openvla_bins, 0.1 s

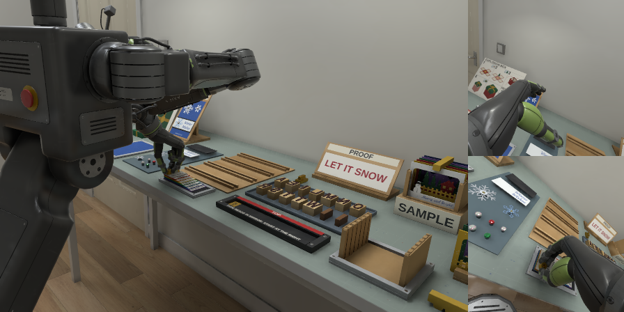R -197 38 1094, -3 96 29, 77 -16 62, 7, tips 15 35 124, 24 57 125, 6 58 124, -10 40 61, -21 40 55. L -263 -330 1220, 84 49 24, -7 53 -84, 96, tips 15 12 123, 21 -106 124, 4 -106 125, -13 -107 122, -28 -104 102. Base. Camera 1229, 4 -95 -30

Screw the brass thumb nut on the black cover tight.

128 128 128 127 171 140 0 128 128 128 128 128 128 128 127 128 128 128 128 128 128 127 128 128 128 128 128 128 255 128 128 128 128 128 128 128 128 128 128 128 128 128 128 128 128 128 128
